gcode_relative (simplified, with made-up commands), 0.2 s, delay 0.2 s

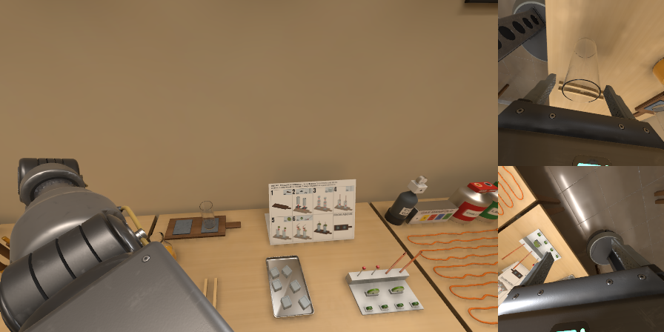R 505 -394 383, 0 0 -100, -86 -50 0, 110. L 43 421 135, 25 -22 -94, 66 75 0, 90. Base. Head 41 37. Camera 116 59 856, 60 53 -60, 66 -75 0

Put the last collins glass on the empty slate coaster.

T2 G91 G1 X-0.6 Y0.7 Z-0.5 A-0.1 B-0.1 C0.1 S52.1
